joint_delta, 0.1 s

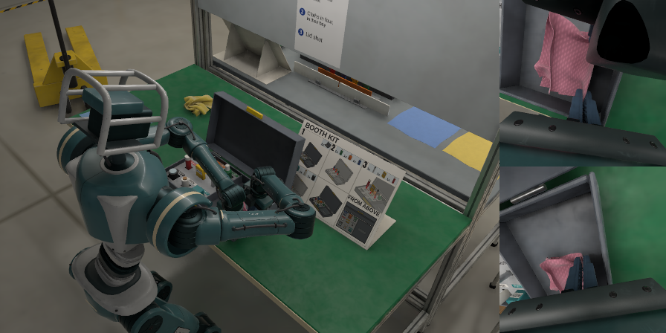R joints 80 37 -101 99 -94 62 65, 448 -98 833, 0 25 -97, -7 -97 -25, 4. L joints 81 -12 -108 86 -105 89 -82, 351 -91 831, 17 24 -96, -4 -97 -25, 4. Torso joints 392. Base. Camera -468 -916 2094, 56 51 -65, 68 -74 1

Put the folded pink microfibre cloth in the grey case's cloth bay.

R501498501500500501503514 L502503501505501501501514 B500500500
